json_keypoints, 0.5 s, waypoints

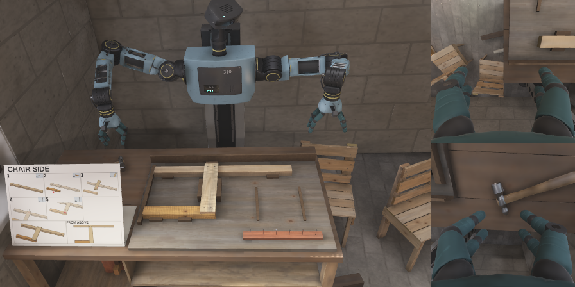R 355 -455 131, 3 2 -100, 6 -100 -2, 56, tips 19 -36 131, 19 36 131, -19 36 131, -19 -36 131. L 389 434 215, 0 0 -100, 0 -100 0, 112, tips 19 66 131, 19 -66 131, -19 -66 131, -19 66 131. Base. Camera 1602 116 1083, -79 -8 -61, -6 100 -6
{"right": {"points": [350.9, -457.2, 251.1, 352.2, -417.3, 131.8, 357.0, -492.7, 130.6], "thumb": [18.7, -36.1, 130.5], "index": [18.6, 35.6, 131.1], "middle": [-18.6, 35.5, 131.1], "ring": [-18.6, -36.0, 130.9]}, "left": {"points": [389.5, 434.2, 334.5, 389.3, 368.3, 214.6, 389.3, 500.0, 214.5], "thumb": [18.6, 66.1, 131.0], "index": [18.6, -66.1, 131.0], "middle": [-18.6, -66.1, 131.0], "ring": [-18.6, 66.2, 131.0]}, "base": [0.0, 0.0, 0.000]}

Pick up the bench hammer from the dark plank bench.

{"right": {"points": [370.4, -475.8, 234.5, 393.3, -443.1, 115.1, 351.8, -506.6, 113.9], "thumb": [18.7, -36.4, 130.5], "index": [18.6, 35.8, 131.1], "middle": [-18.6, 35.7, 131.1], "ring": [-18.6, -36.4, 130.9]}, "left": {"points": [389.2, 434.4, 334.5, 389.0, 368.5, 214.5, 389.0, 500.2, 214.5]}}
